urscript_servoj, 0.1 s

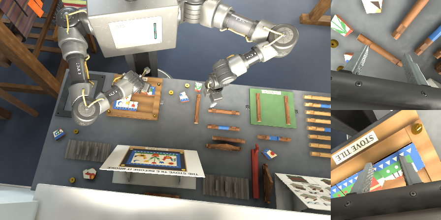R joints 82 2 -113 130 -56 -12 -117, 212 -12 46, -32 20 -93, 54 84 0, 51. L joints 104 50 -119 135 -71 -6 89, 377 315 122, 0 0 -100, 99 12 0, 67. Torso joints 689. Base. Camera 788 3 1179, -34 7 -94, 17 99 1
servoj([1.4247, 0.0366, -1.9763, 2.2654, -0.9793, -0.2156, -2.0385]) # right
rq_move(136) # right
servoj([1.8234, 0.8652, -2.0735, 2.3599, -1.2342, -0.0991, 1.5533]) # left
rq_move(100) # left
set_torso([0.689])
set_base([0.000, 0.000, 0.0000])

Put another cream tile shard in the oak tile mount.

servoj([1.4247, 0.0306, -1.9773, 2.2596, -0.9822, -0.2118, -2.0357]) # right
rq_move(102) # right
servoj([1.8232, 0.8659, -2.0736, 2.3595, -1.2340, -0.0992, 1.5522]) # left
set_base([0.000, 0.000, -0.0002])
